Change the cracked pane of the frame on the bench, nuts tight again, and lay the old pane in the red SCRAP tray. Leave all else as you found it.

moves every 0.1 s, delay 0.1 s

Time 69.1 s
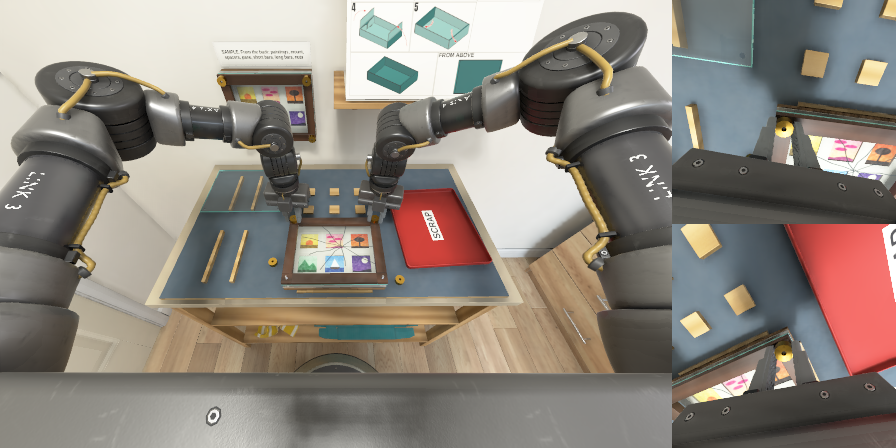C553 R528634356500600500599500489022e572530329 L467633356500600500600500502022e417540330 E500553

R500499500501436500500 L500501500500435500500
R500499500500436500500e503503500 L500501500500436500500e500501501
R500499500500437500500 L500501500500437500500
R500499500500436500500e501501500 L500501500500436500500e502497500
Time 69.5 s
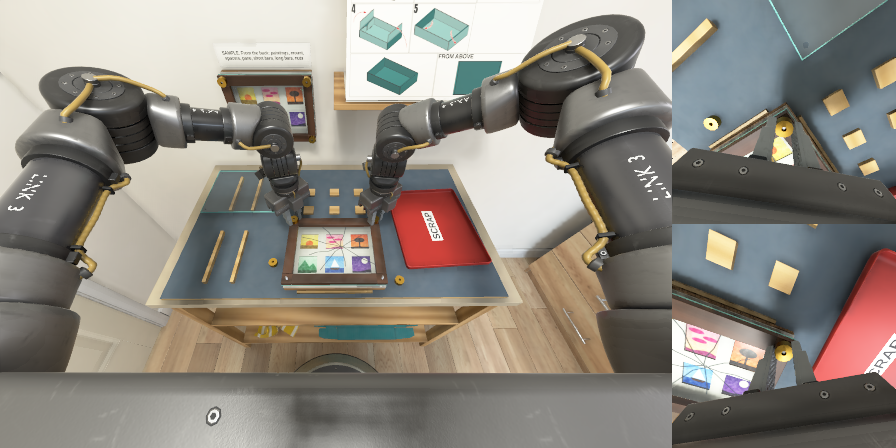C553 R528634356500600500575500566022e573530329 L467634356500600500565500576022e417542330 E500553

R500499500500436500500e501501500 L500501500500436500500
R500499500500436500500 L500501500500436500500e503496500
R500499500500436500500e500500500 L500501500500436500500
R500499500500436500500 L500501500500436500500e502497500
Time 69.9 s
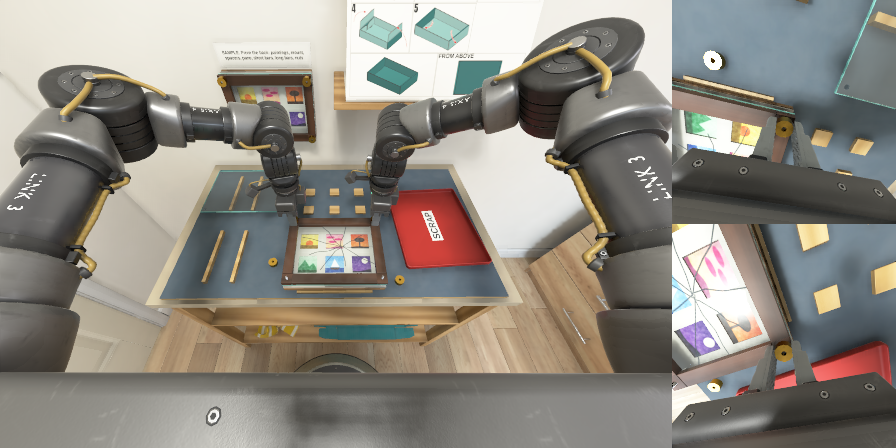C553 R528634356500600500490500599022e572530329 L467634356500600500476500597022e417541330 E500553

R500499500500437500500e498496499 L500501500500437500500e501501500
R500499500500440500500 L500501500500441500500
R500499500500460500500 L500501500500460500500
L500501500500481500500
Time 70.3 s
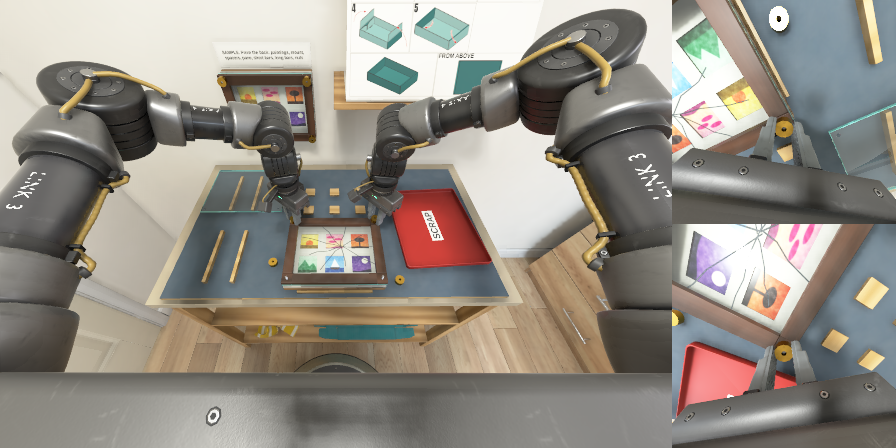C553 R528634356500600500421500562022e571528329 L467634356500600500414500551022e417542330 E500553

R500499500500496500500
hold
hold
hold
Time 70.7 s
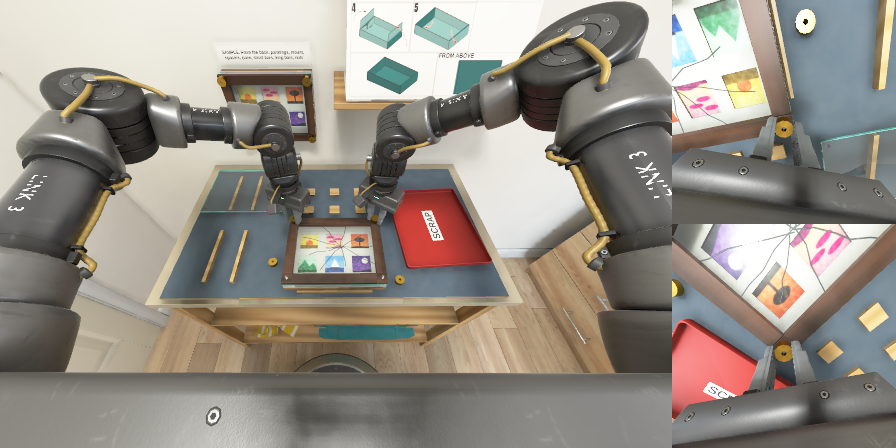C553 R528634356500600500417500555022e571528329 L467634356500600500410500543022e417542330 E500553

hold
hold
hold
hold
R500498500500500500510 L500501500500501500510
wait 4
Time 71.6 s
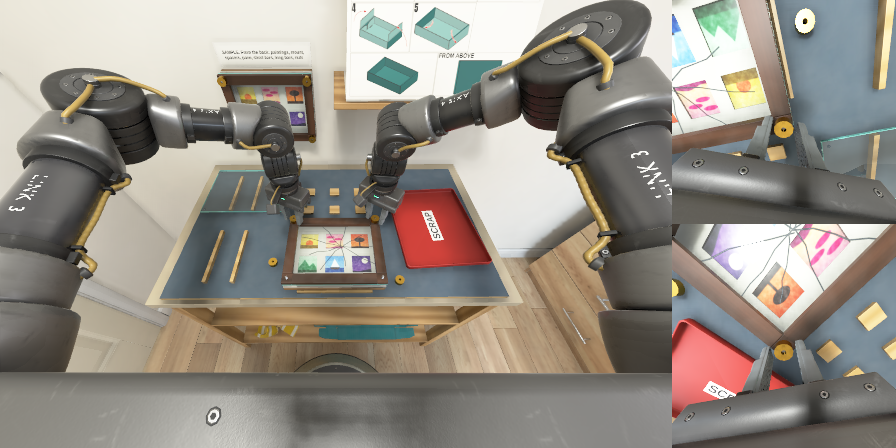C553 R528633356500600500417500555032e571527328 L467634356500600500410500543032e417542330 E500553

hold
R500501499500513500500 L500499500500512500500
R500501499500535500500 L500499500500534500500
R500500500500554500500 L500499500500554500500e504486499
R500499500500562500500 L501500500500563500500
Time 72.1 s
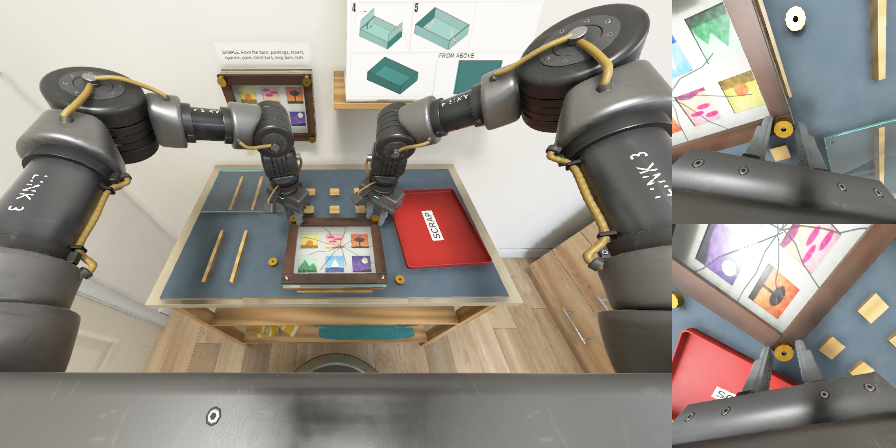C553 R528634356500600500435500576032e573530329 L467634356500600500425500566032e418540330 E500553

R500500500500563500500 L501500500500563500500
R500500500500564500500 L500500499500563500500
R500500500500564500500 L499499500501563500500e507486499
R500500500500564500500 L500500500500564500500
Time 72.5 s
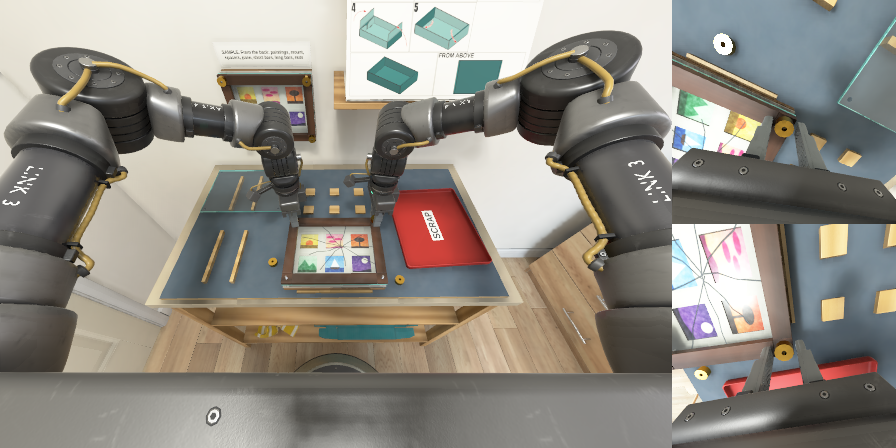C553 R528633356500600500513500599032e576535330 L467634356500600500498500600032e420535329 E500553

R500500500500563500500 L500499500500564500500
R500501500500563500500e504512501 L500500500500563500500
R500500500501563500500 L500499500500564500500e502491498
R500500499500563500500e501503500 L500500500500563500500
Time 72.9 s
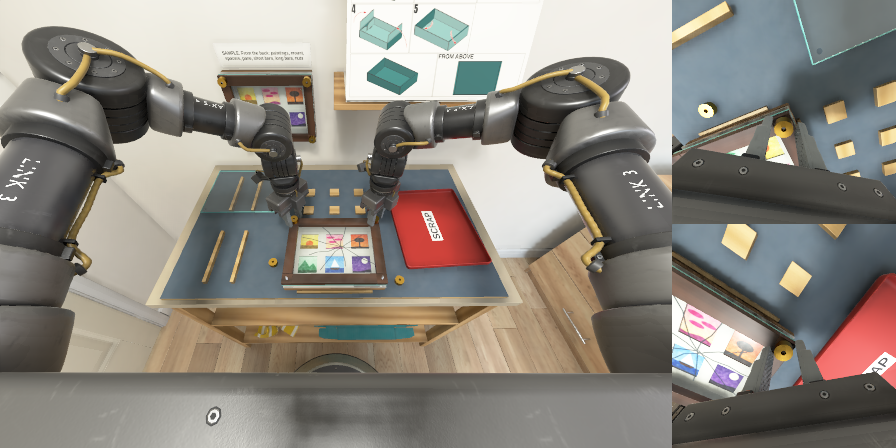C553 R528634356500600500582500557032e578541330 L467634356500600500573500569032e422531329 E500553

R500500499500564500500 L500500500500564500500e500500500
R500499500500564500500e498497500 L500500500500564500500
R500500500500563500500e498500500 L500500499500563500500e497502500
R500499501500564500500e498498500 L500500500500564500500e498501500
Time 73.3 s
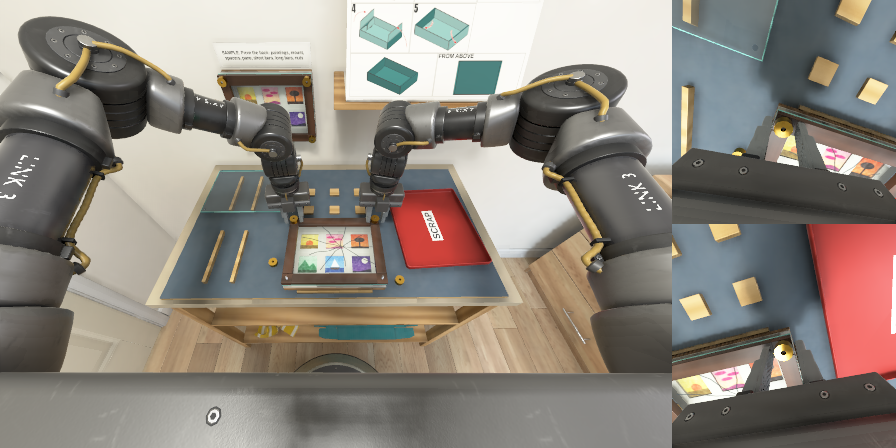C553 R528634356500600500599500488032e578541330 L467634356500600500600500502032e423530329 E500553

R500500500500564500500e499501500 L500500499500563500500e496502500
R500500500500564500500e499499500 L500500500500563500500e500499500
R500500499500563500500e498499500 L500500500500563500500e500499500
R500499499500563500500 L500499500500564500500e500499500
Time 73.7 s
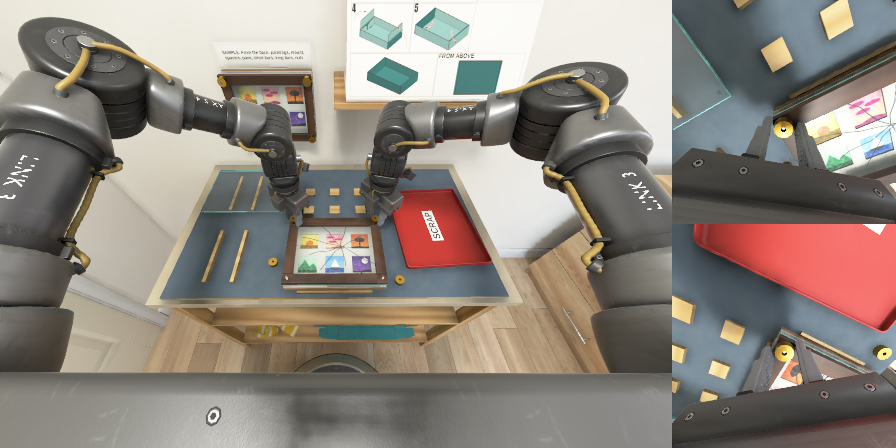C553 R528634356500600500557500418032e578541330 L467634355500600500569500427032e423530329 E500553

R500500499500563500500e499500500 L500500500500564500500e500499500
R500501500500564500500e500501500 L500500500500564500500e501499500
R500500500500564500500e498496500 L500500500500564500500e502500500
R500499500500564500500e500500500 L500499500500564500500
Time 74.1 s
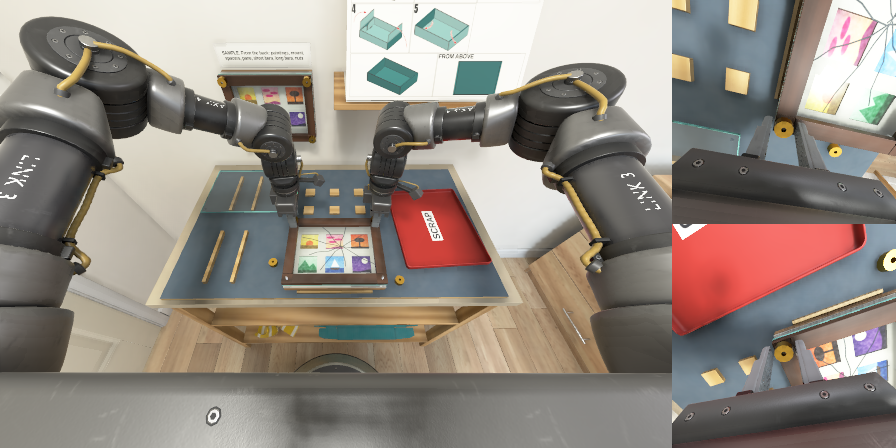C553 R528634356500600500478500403032e578541330 L467634355500600500491500400032e423530329 E500553

R500499500500564500500e499499500 L500500500500564500500
R500500500500564501500e501502500 L500499500500564500500
R500500500500551501500 L500500499499551500500
R500500500500529500500 L500499500500529500500
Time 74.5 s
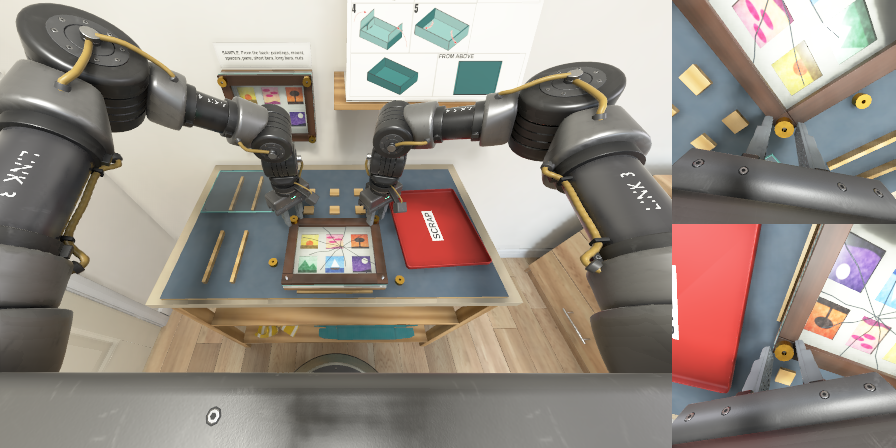C553 R528634356500600500408500460032e578541330 L467634356500600500415500448032e426526328 E500553

hold
hold
R500500499500500500468 L499500500500499500468
R500500499 L500500499
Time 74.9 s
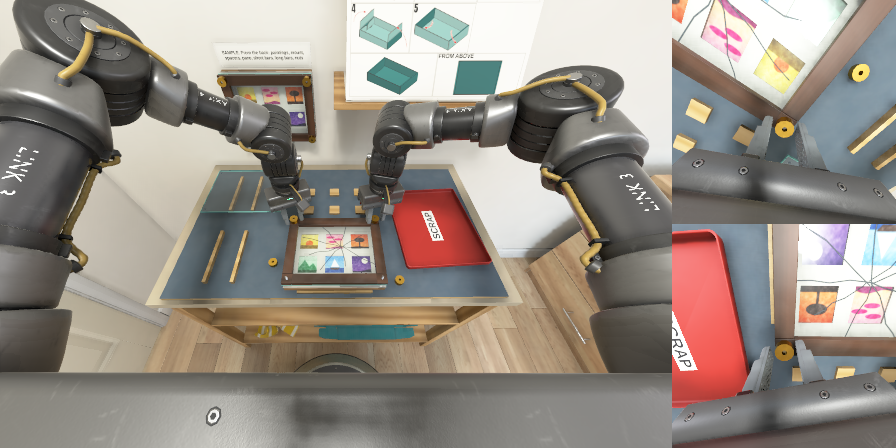C553 R528634356501600500403500476032e578542330 L467634356500600500407500462032e426526328 E500553

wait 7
R500501500
hold
hold
R500501500500476500500 L500500499500477500500
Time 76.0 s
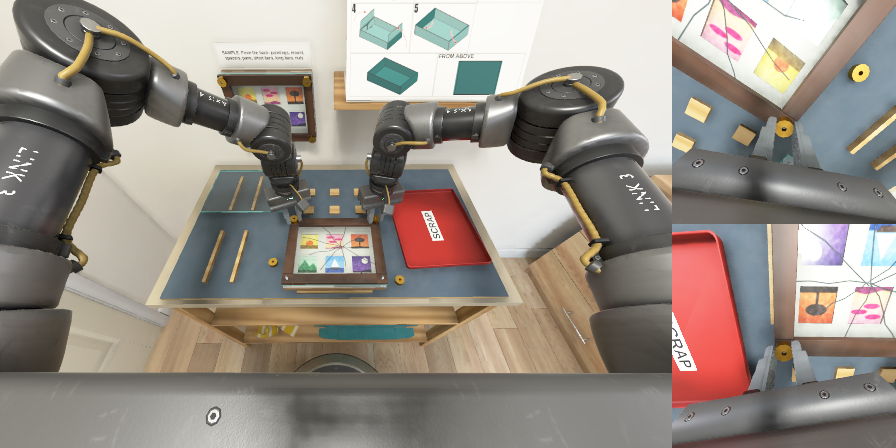C553 R528634356500600500403500476022e578542330 L467634356500600500408500461022e426526328 E500553

R500501500500453500500 L500500499500454500500
R500501500500438500500e495487499 L501500499499438500500
R500501500500436500500 L501500499499436500500
R501501500500435500500 L501500499500435500500
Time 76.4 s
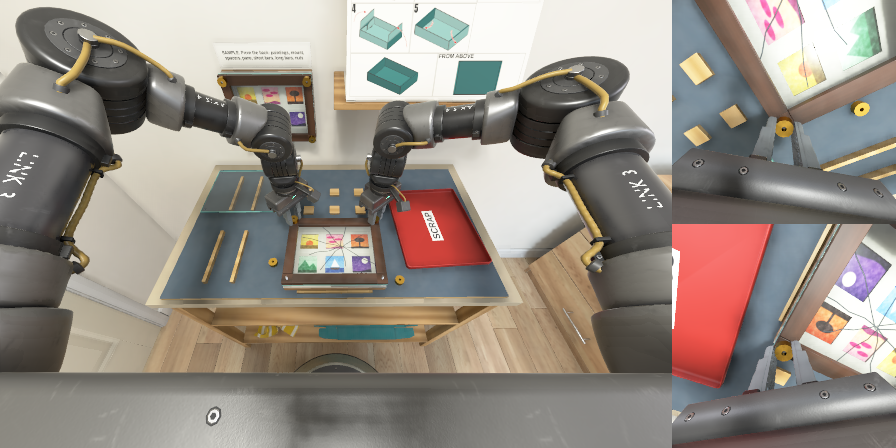C553 R528634356500600500440500420022e577538330 L467634356500600500452500412022e423530329 E500553

R500501500500436500500e493487499 L501500500500436500500
R500501500500437500500 L501500500500436500500
R500501500500436500500e491484498 L501500500500435499500
R500501500500436500500 L501500500500435499500
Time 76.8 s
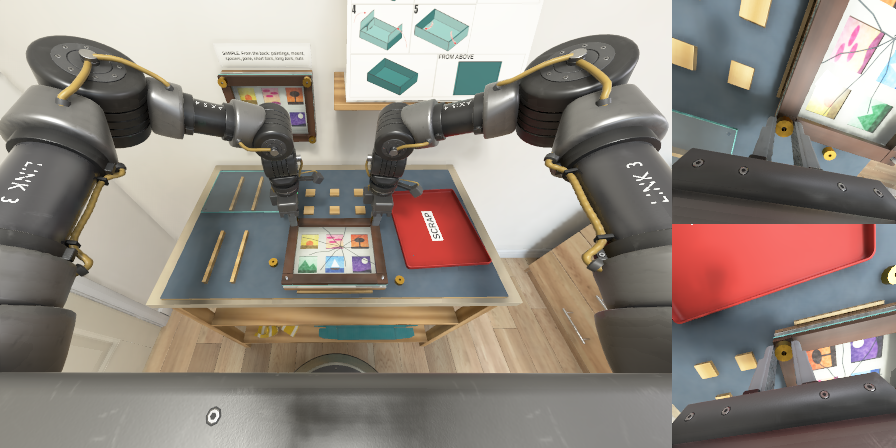C553 R528634356500600500520500402022e574533330 L467634356500600500534500406022e420536329 E500553

R500501500500436500500e494493499 L501500500500436500500
R500501500500437500500 L501500500500437500500
R500501500500437500500e500500500 L501500501500437500500e495511500
R500501500500436500500e500500500 L501500501500436500500e497505500
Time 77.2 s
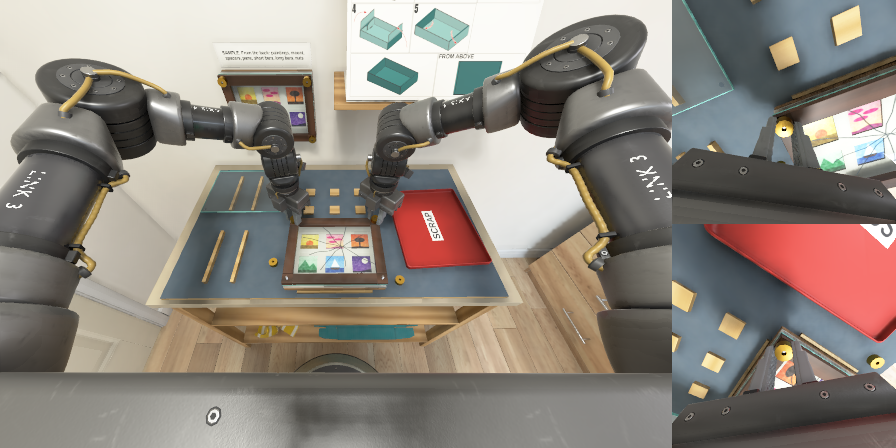C553 R528634356500600500586500449022e573530329 L467634355500600500592500462022e417541330 E500553

R500501500500436500500e502503500 L501500501500436500500e499501501
R500501500500436500500 L500500501500436500500e501498500
R500501500500436500500e501501500 L500500501500436500500e500498500
R500501500500436500500e503503500 L500500501500436500500e500500500
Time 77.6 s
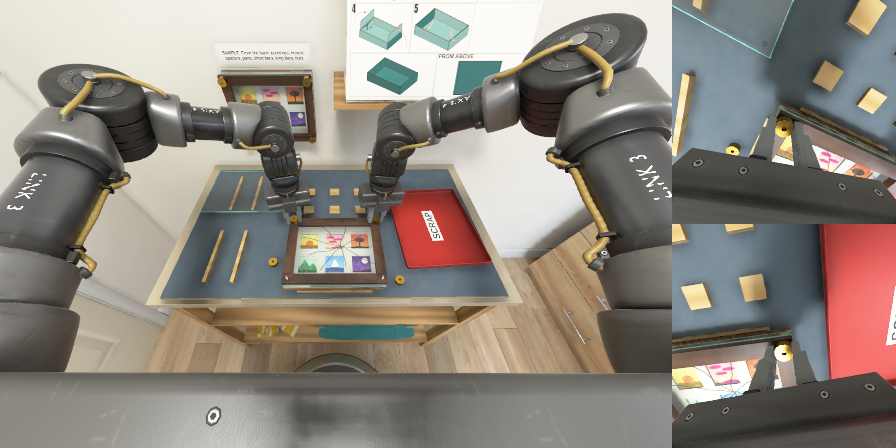C553 R528634356500600500598500520022e573530329 L467634356500600500594500534022e417541330 E500553

R500501500500437500500 L500500501500437500500e501499500
R500501500500437500500e501501500 L500500501500436500500e500500500
R500501500500436500500 L500500501500436500500e501497500
R500501500500436500500e503502500 L500500500500436500500
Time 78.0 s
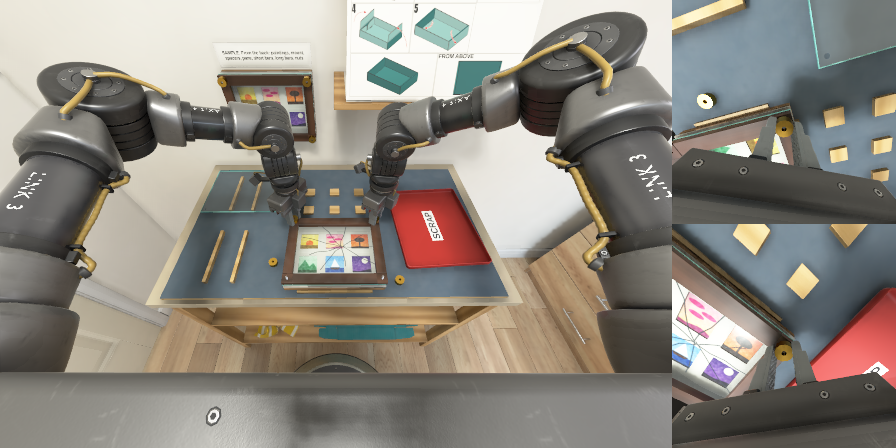C553 R528634356500600500542500591022e572530329 L467634356500600500528500596022e418540330 E500553

R501501500500436500500e502501500 L500500500500437500500e501499500
R501501500500436500500e504505501 L499500500500436500500e501501500
R501501500500437500500 L499500500500437501500e502496500
R501501500500437500500 L499500500500436501500e500500500
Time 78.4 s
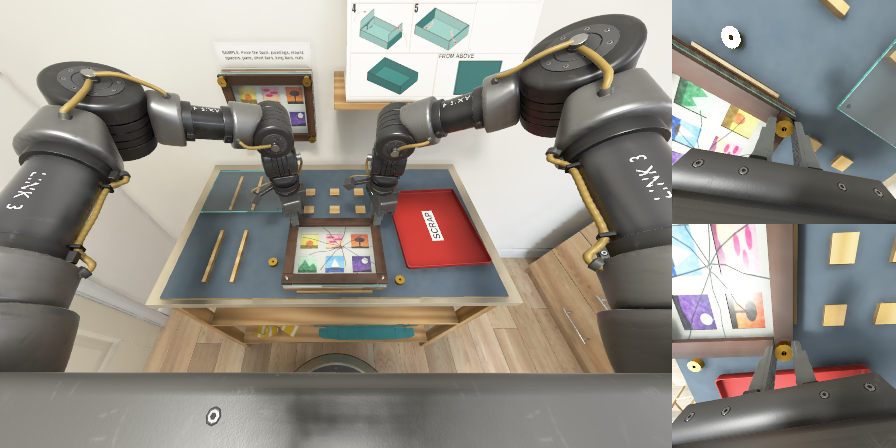C553 R528634356500600500470500595022e573530329 L467634356500600500457500590022e418541330 E500553

R501501500500440500500 L500500500500440500500
R501501500500459500500 L500500500500459500500
R501501500500481500500
hold
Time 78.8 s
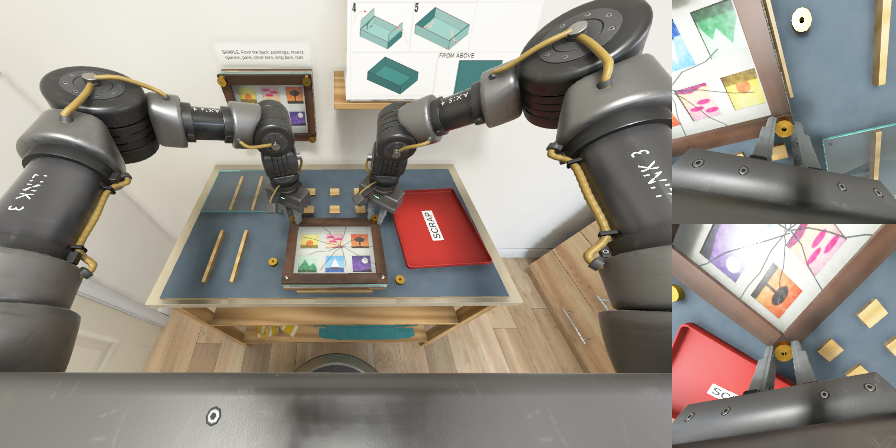C553 R528633356500600500418500557022e571527328 L467633356500600500410500544022e417542330 E500553

hold
R501501500500501500510 L500500499500500500510
hold
L500500500
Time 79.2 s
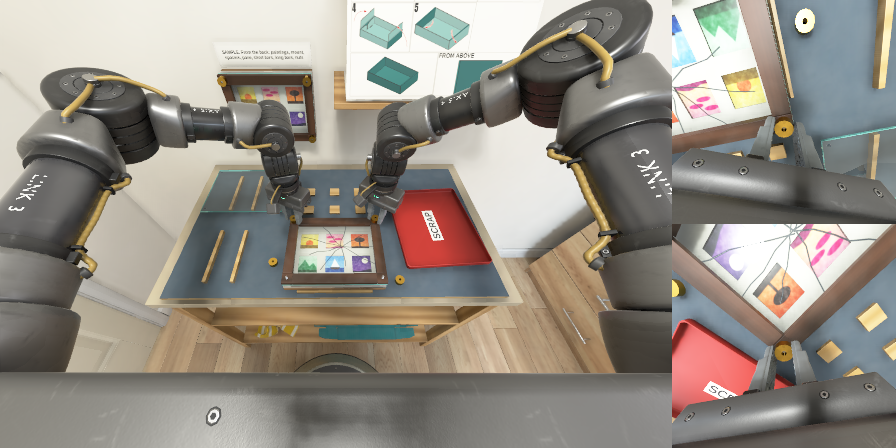C553 R528633356500600500417500555028e570526328 L467633355500600500410500543032e417542330 E500553

R500500500
R500499500500504500500 L500500500500504500500
R499499500500523500500 L500500499500523500500
R500500500500545500500 L500500499500545500500e506490500
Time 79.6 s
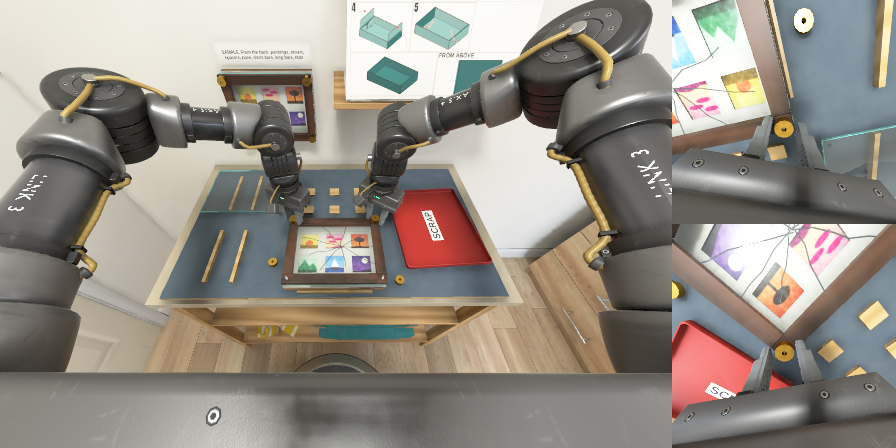C553 R528633356500600500419500558032e570526328 L467634356500600500411500546032e417542330 E500553

R500500500500560500500 L500500500500559500500
R501500500500563500500 L500499501500563500500
R500500500500564500500 L500500500500564500500e507487499
R499500500500564500500 L500500500500564500500
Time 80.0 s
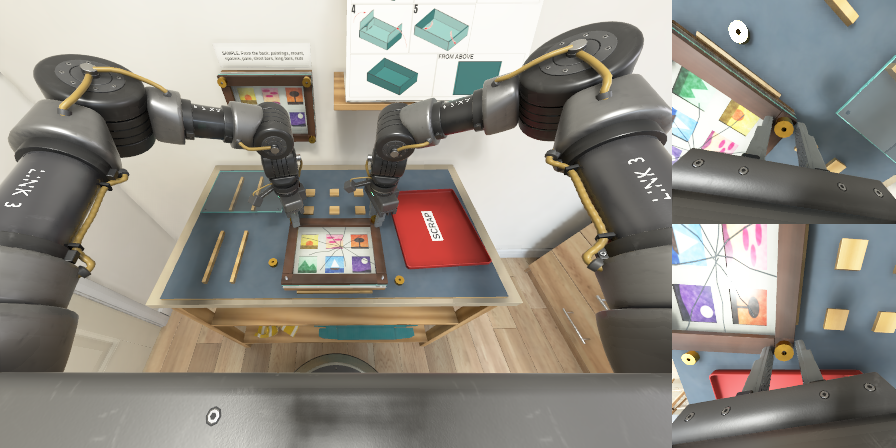C553 R528634356500600500492500600032e574533329 L467634355500600500478500597032e419537329 E500553

R500500500500564500500 L500499500501564500500
R500500500500563500500 L500499500500563500500e507485498
R500500500500563500500 L500499500500563500500
R500500499500564500500 L500500500500564500500
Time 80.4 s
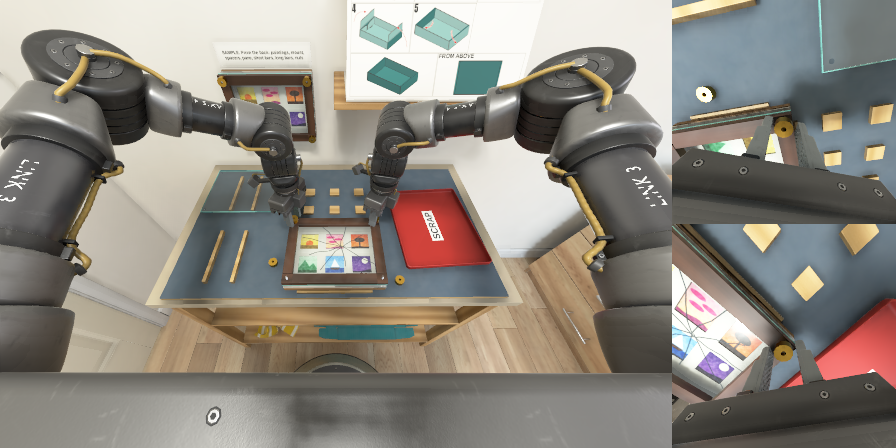C553 R528634356499600500560500580032e577537330 L467634356500600500548500588032e421533329 E500553

R500500499500564500500 L500500499500564500500e502495499
R500500500500564499500e500502500 L500500500500564500500e499500500
R500500500500564499500 L500500500500564500500
R500499500500564499500e497494500 L500500500500564500500e499500500
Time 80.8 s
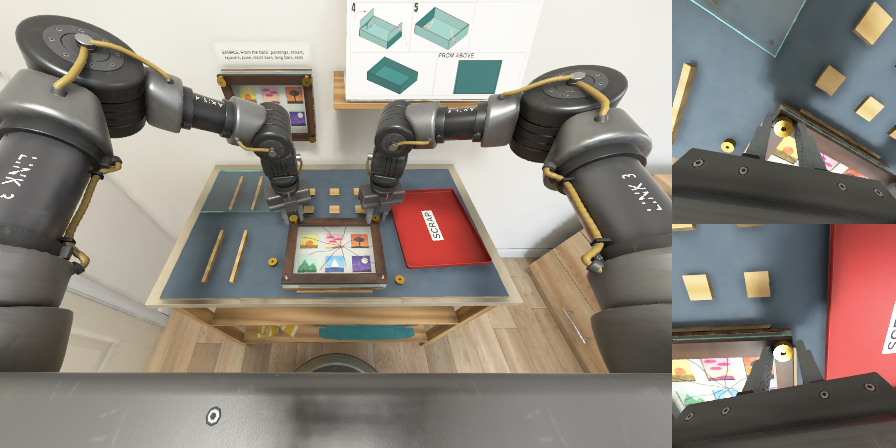C553 R528634356500600500600500509032e578541330 L467634355500600500597500523032e422530328 E500553

R500500499500564500500 L500500500500564500500
R500499500500564500500e499497500 L500500500500564500500e498502500
R500501500500563500500e500500500 L500499500500564500500
R500500501500563500500e498496500 L500500499500563500500e496503500
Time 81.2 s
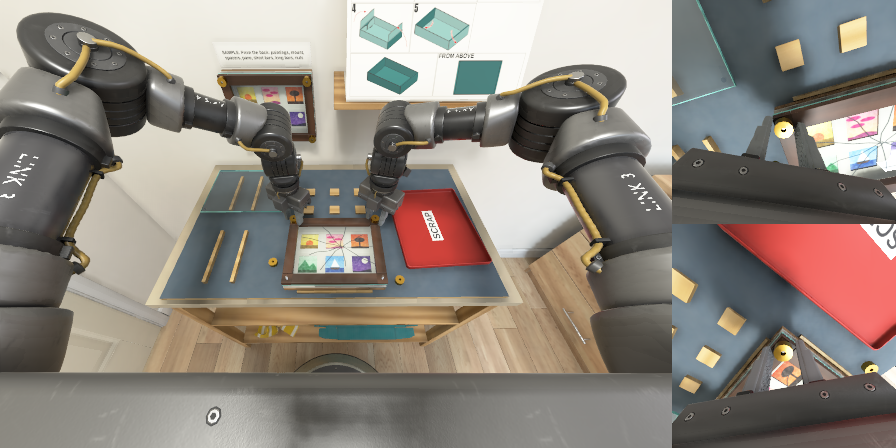C553 R528633356500600500565500424032e578541330 L467634356500600500575500434032e423530328 E500553

R500500500500563500500e499499500 L500499500500563500500
R500499500500564500500e499498500 L499501500500563500500e497504501
R500500499500564500500e500500500 L500499500500564500500
R500500499500564500500e500502500 L500500499499564500500e499504501
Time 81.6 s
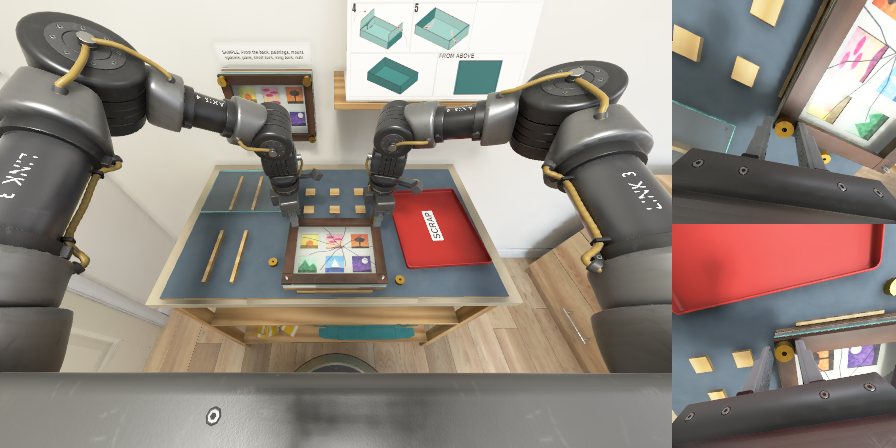C553 R528634356500600500487500401032e578540330 L467634355500600500502500400032e423530329 E500553

R500500499500563500500e500501500 L500500500500564500500
R500499500500563500500e500500500 L500500500500563500500
R500500500500563500500e499498500 L500500500500563500500
R500500500500560500500 L500499500500559500500
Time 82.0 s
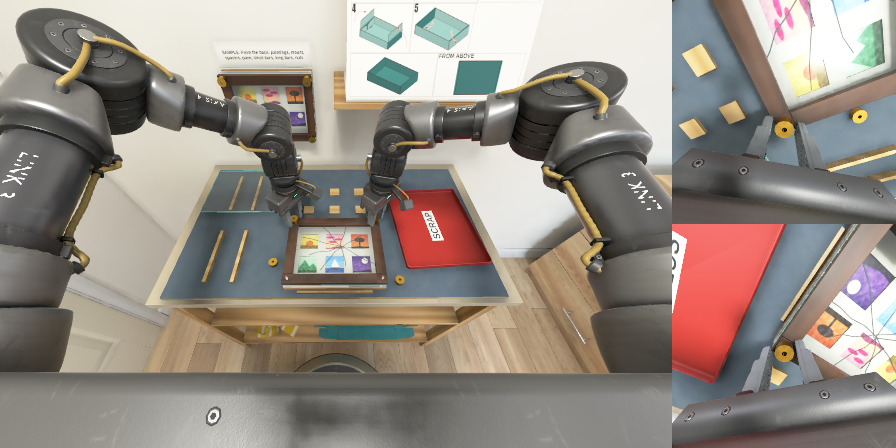C553 R528634356500600500418500442032e578541330 L467634355500600500427500431032e425528328 E500553

R500500500500541500500 L500500500500541500500
R500500500500519500500
hold
R500500500500500500468 L499500500500500500468
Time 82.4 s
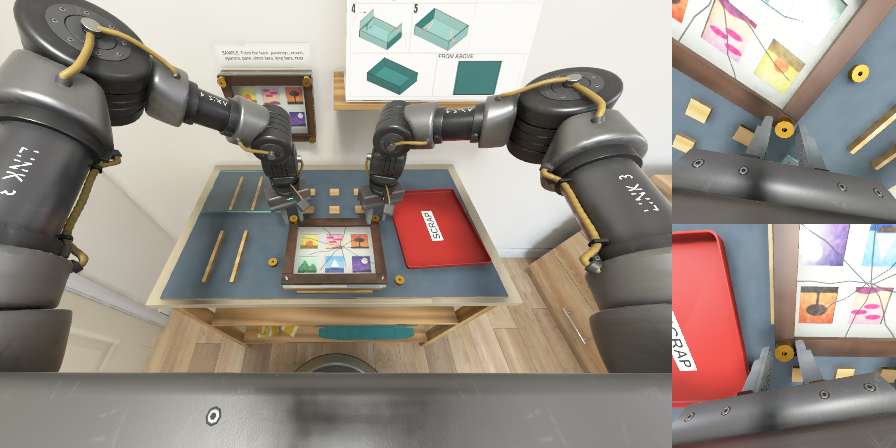C553 R528634356500600500403500476032e578542330 L467634355500600500408500462032e426526328 E500553

hold
hold
hold
hold
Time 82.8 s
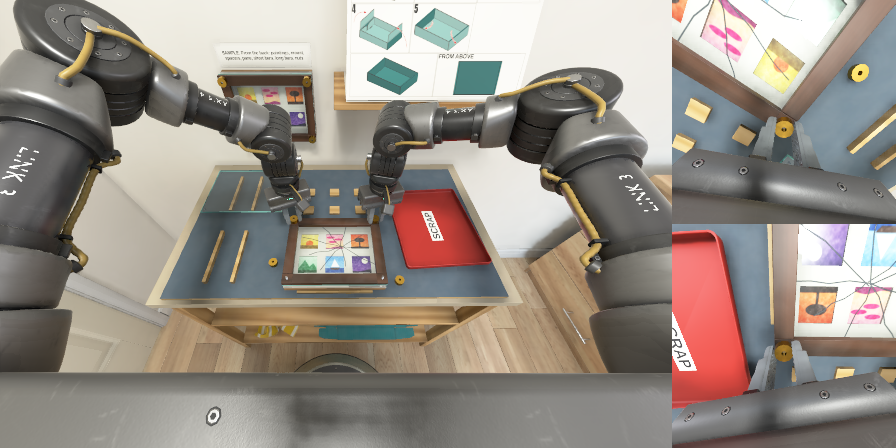C553 R528634356500600500403500475022e578542330 L467634356500600500408500462022e426526328 E500553

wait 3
R500500500500477500500e499491499 L500499500500477500500
R500500500500453500500 L500499500500453500500
R500500500500438500500 L500499500500438500500
R500500500500436500500 L500499500500436500500
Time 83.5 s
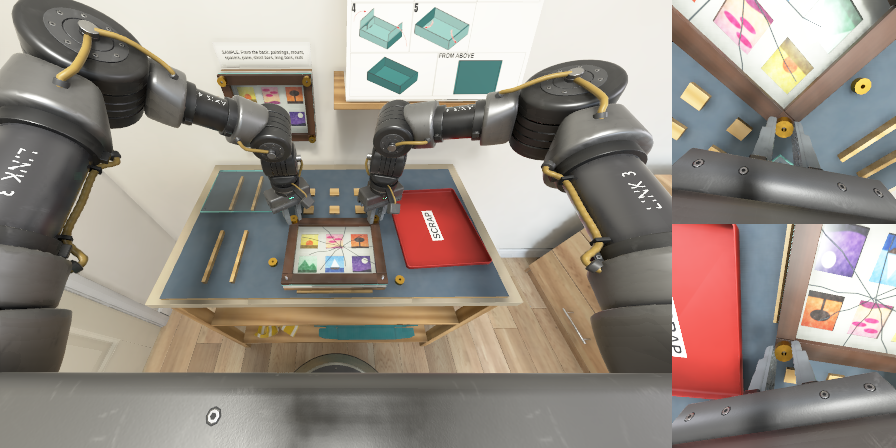C553 R528633356500600500419500442022e577538330 L467633356500600500428500431022e424528328 E500553

R500500500500436500500e492486499 L501499500500436500500
R500500500500436500500 L501499500500437500500
R501500500500436500500 L501499500500437500500
R500500500500436500500e492485498 L501499500500436500500
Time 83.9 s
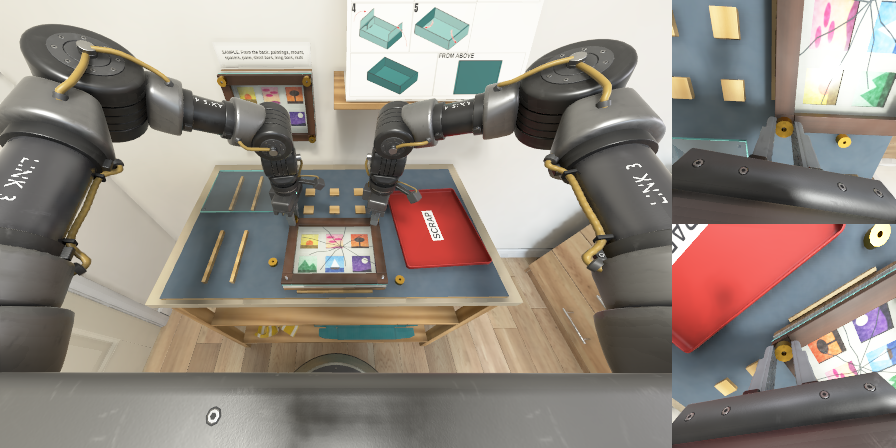C553 R528634356500600500489500401022e575534330 L467634356500600500503500400022e421534329 E500553

R500500500500437500500 L501499500500436500500
R500500500500437500500e496493499 L501499500500436500500
R500500500500437500500 L501499500500437500500
R500500500500436500500e501501500 L501499500500437500500
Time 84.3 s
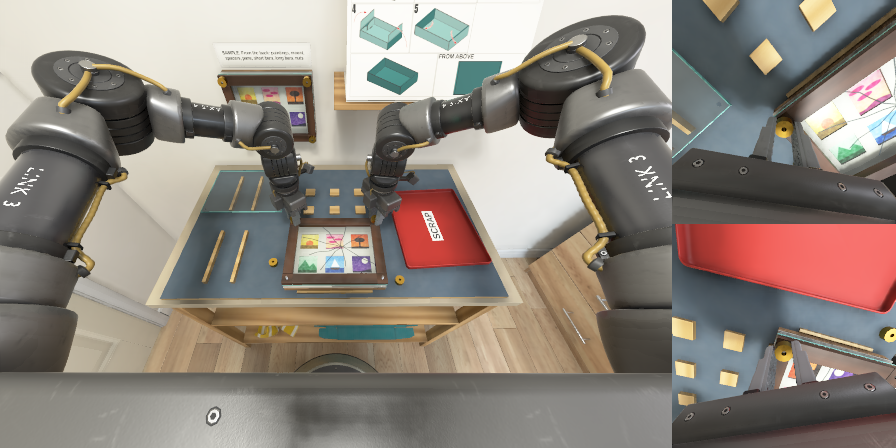C553 R528634356500600500566500425022e573530329 L467634355500600500577500436022e418540330 E500553

R500500500500436500500e501502500 L501499500500436500500e498502500
R500500500500437500500 L500499500500437500500
R500500500500436500500e501500500 L500499500500437500500e501497500
R500500500500436500500 L500499500500436500500e500500500
